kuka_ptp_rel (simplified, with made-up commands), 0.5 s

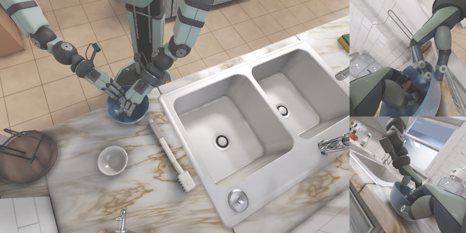R joints 108 6 34 94 -32 4 -57, 480 140 958, -3 57 -82, 42 75 51, 0, tips 13 33 104, 19 45 105, 4 44 105, -11 44 102. L joints 134 23 -4 124 -31 34 -44, 518 191 952, 30 -22 -93, -91 21 -35, 27, tips 14 -24 104, 17 -75 108, 3 -53 106, -10 -63 102. Torso joints 743. Camera 748 376 1528, -40 -3 -92, -31 95 10

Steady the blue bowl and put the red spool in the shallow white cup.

R: PTP_REL {A1 -0.17, A2 -0.01, A3 -0.01, A4 -0.38, A5 -0.02, A6 -0.27, A7 0.13}
L: PTP_REL {A1 11.18, A2 -10.65, A3 2.97, A4 -5.08, A5 17.77, A6 -7.44, A7 27.13}
L: GRIP(11.2)
L: SET_thumb({thumb_x -0.4, thumb_y -1.8, thumb_z -0.7})
L: SET_index({index_x 0.0, index_y 1.0, index_z 0.0})
L: SET_middle({middle_x 0.3, middle_y 2.3, middle_z -0.8})
